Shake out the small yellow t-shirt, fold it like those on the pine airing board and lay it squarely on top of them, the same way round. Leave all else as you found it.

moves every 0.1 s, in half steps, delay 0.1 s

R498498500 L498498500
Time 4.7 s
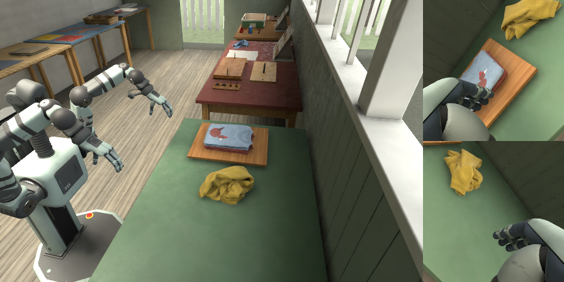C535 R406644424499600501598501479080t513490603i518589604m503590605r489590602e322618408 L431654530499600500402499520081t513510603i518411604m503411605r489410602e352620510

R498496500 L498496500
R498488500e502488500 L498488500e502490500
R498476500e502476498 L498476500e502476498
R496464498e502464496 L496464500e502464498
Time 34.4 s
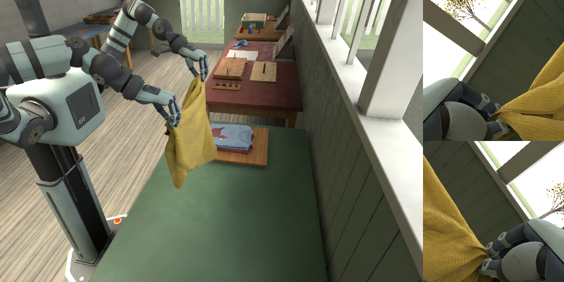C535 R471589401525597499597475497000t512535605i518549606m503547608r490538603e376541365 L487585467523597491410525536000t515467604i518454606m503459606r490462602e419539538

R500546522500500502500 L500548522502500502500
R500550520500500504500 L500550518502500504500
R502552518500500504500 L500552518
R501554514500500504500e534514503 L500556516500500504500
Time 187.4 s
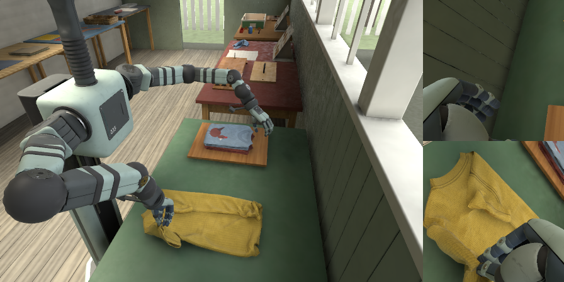C535 R454674388493595469537531587000t512533604i518541605m503538605r489538602e424580331 L550660499517599496433514573044t513489604i518432605m503432605r490432602e466610547

R510500557479488506500
R510504557481488506500
R510510555481490506500
R509514551481490508500
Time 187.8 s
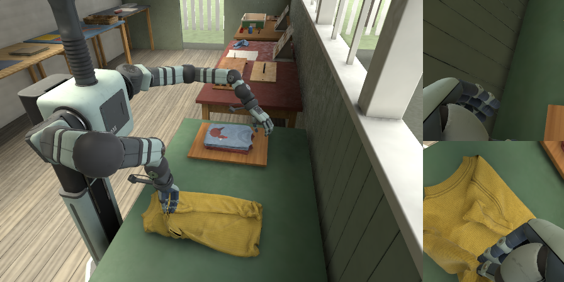C535 R457674400492589454528546584000t512533604i518541605m503538605r489538602e445573351 L550661499517599496433514573044t513489604i518432605m503432605r490432602e466610547

R509520549481490506500e552512597
R509522545481490506500e544522594
R506524542482490506500t506535479
R506526538482490506500
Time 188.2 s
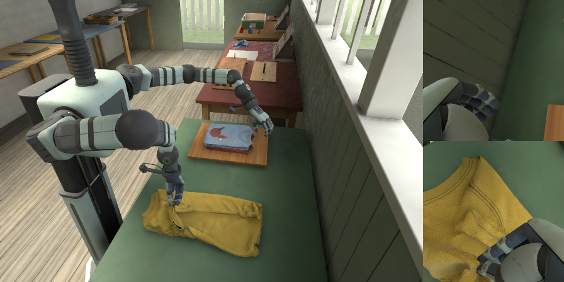C535 R459678411492580441519559578000t512534604i518541605m503539605r489538602e457575373 L550661499517599496433514573044t513489604i518432605m503432605r490432602e466610547

R505528534482490506500
R505528530484490504500
R504526524486492503500
R502526520486492503500
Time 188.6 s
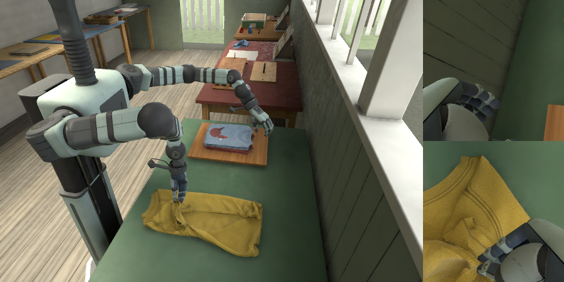C535 R461684419493572431511570571000t512534604i518542605m503539606r489538602e462581390 L550661499517599496433514573044t513489604i518432605m503432605r490432602e466610547

R502524516488492503500
R501520512490494503500
R501512506494496503500
hold
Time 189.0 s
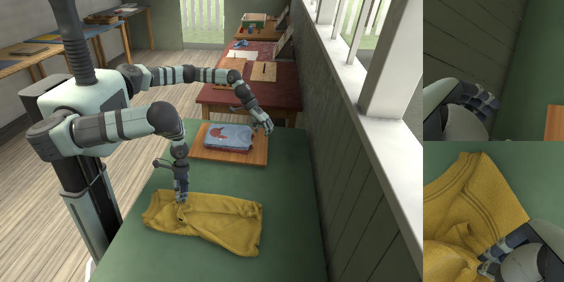C535 R462689422495565424505576565000t512534604i518542605m503539606r489538602e462586401 L550661499517599496433514573044t513489604i518432605m503432605r490432602e466610547

hold
hold
hold
R496502504498500500500
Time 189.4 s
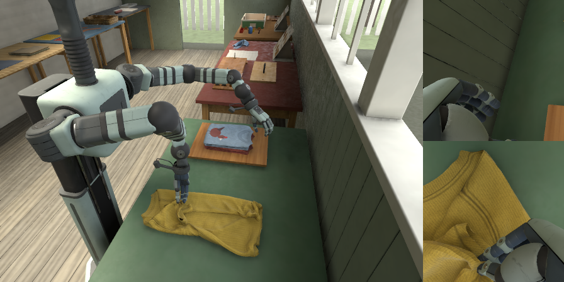C535 R462689423495564424504577564000t512534604i518542605m503539606r489538602e462586402 L550661499517599496433514573044t513489604i518432605m503432605r490432602e466610547

R495504511
R495506515496500498500
R496508517
R495508515498500500500e499524514
